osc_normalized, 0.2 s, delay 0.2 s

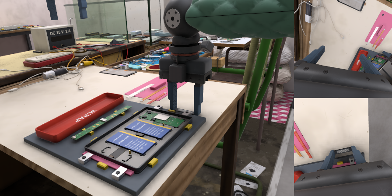R 736 20 14, 0 -1 -100, -11 -99 1, 53. L 777 399 235, 0 0 -100, 0 -100 0, 110. Camera 239 -161 253, 80 46 -37, 48 -88 -6

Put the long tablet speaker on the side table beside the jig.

[0.000, 0.000, 0.000, 0.000, 0.000, 0.000, -0.69, 0.000, 0.000, 0.000, 0.000, 0.000, 0.000, -1.00]
